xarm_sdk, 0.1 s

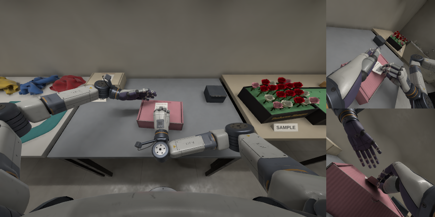R 504 17 111, 83 -8 -55, 55 10 83, 0, tips 16 42 124, 21 53 125, 4 52 125, -13 49 120, -28 51 109. L 512 97 164, -64 -69 -34, -76 65 11, 30, tips 55 -104 74, 27 -143 97, 4 -153 102, -18 -145 98, -40 -123 85. Base. Head 0 50. Camera 127 0 592, 65 0 -76, 0 -100 0
right.set_servo_cartesian([504.2, 17.1, 110.9, 123.5, 7.4, 89.3])
right.set_gripper_position(0)
right.move_thumb(15.5, 41.7, 123.8)
right.move_index(20.9, 53.0, 124.6)
right.move_middle(3.8, 52.4, 124.8)
right.move_ring(-12.6, 49.0, 120.4)
right.move_little(-27.7, 51.0, 109.3)
left.set_servo_cartesian([512.4, 97.5, 163.7, 161.6, -69.1, -113.3])
left.set_gripper_position(263)
left.move_thumb(55.4, -103.6, 74.1)
left.move_index(26.6, -143.1, 96.6)
left.move_middle(4.2, -153.4, 102.1)
left.move_ring(-17.7, -144.8, 97.5)
left.move_little(-39.9, -122.6, 85.3)
base.move(0.0, 0.0, 0.0)
head.move(0.0, 49.8)

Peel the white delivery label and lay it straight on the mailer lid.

right.set_servo_cartesian([504.2, 17.0, 110.8, 123.6, 4.9, 87.3])
right.move_thumb(16.6, 51.1, 120.6)
right.move_index(20.7, 46.5, 122.2)
right.move_middle(4.1, 48.2, 122.8)
right.move_little(-27.6, 51.0, 109.3)
left.set_servo_cartesian([512.4, 97.3, 163.7, 161.6, -69.1, -113.3])
left.set_gripper_position(262)
left.move_thumb(55.4, -103.6, 74.0)
left.move_index(26.6, -142.9, 97.2)
left.move_middle(4.1, -152.8, 102.3)
left.move_ring(-17.5, -144.0, 97.5)
left.move_little(-40.0, -122.6, 85.3)
head.move(-0.1, 49.8)
